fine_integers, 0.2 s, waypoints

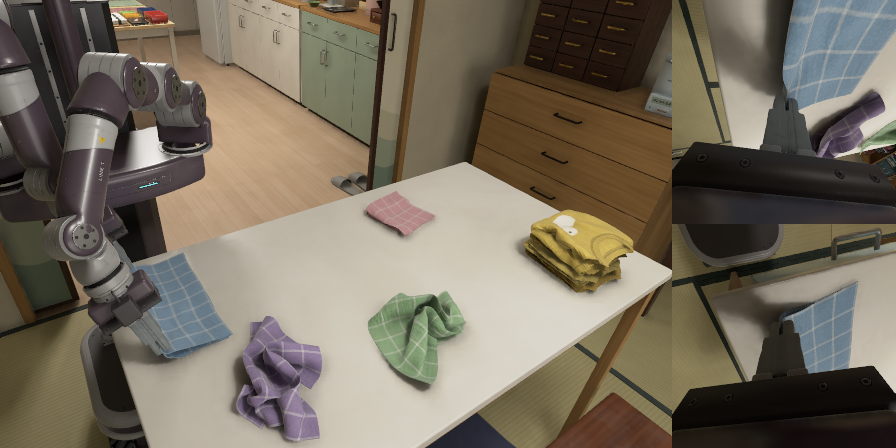R 302 -32 818, -2 33 -95, -2 94 33, 2. L 548 -26 818, 29 31 -91, -3 95 32, 2. Base. Camera 1137 -78 1420, -69 47 -56, 54 84 4
30175,-3154,81821,320,-30849,-5181,235,54832,-2633,81770,322,28114,4669,232,0,0,0

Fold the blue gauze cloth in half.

30178,-4485,80851,321,-30766,-5748,0,54835,-4007,80712,393,27997,5111,0,5,-5,0
